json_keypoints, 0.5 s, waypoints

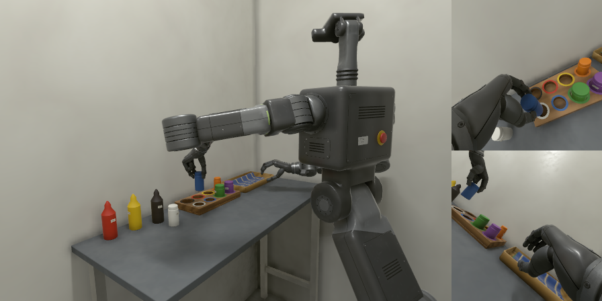R 493 -85 93, 55 54 -64, 45 45 77, 31, tips 15 24 124, 21 70 125, 4 70 125, -12 71 122, -28 73 109. L 465 317 164, 6 -20 -98, -93 -37 1, 33, tips 15 -20 125, 24 -69 126, 6 -69 125, -10 -43 56, -22 -41 51. Base. Camera -572 827 448, 84 -53 -16, -54 -84 -3
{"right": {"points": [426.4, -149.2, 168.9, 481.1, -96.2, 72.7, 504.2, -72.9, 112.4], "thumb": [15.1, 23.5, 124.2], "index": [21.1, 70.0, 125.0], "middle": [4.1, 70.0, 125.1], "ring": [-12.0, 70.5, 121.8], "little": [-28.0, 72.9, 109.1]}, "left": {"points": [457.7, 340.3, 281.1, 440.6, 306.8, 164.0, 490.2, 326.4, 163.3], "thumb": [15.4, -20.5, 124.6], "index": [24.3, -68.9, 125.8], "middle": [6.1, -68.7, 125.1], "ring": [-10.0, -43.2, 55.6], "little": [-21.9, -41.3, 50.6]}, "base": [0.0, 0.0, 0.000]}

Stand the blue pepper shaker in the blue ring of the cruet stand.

{"right": {"points": [427.4, -149.3, 169.0, 481.7, -96.8, 72.3, 505.0, -73.6, 111.5], "thumb": [15.2, 23.4, 124.2], "index": [21.1, 70.6, 125.2], "middle": [4.1, 70.8, 125.1], "ring": [-12.1, 70.9, 121.8], "little": [-27.9, 72.7, 109.0]}, "left": {"points": [494.9, 272.0, 245.8, 480.9, 243.6, 128.5, 518.4, 253.7, 128.0], "thumb": [16.0, -32.2, 122.6], "index": [23.0, -61.9, 124.3], "middle": [6.0, -64.1, 123.4], "ring": [-10.2, -43.5, 55.5], "little": [-21.5, -41.3, 50.6]}, "base": [0.0, 0.1, 0.000]}
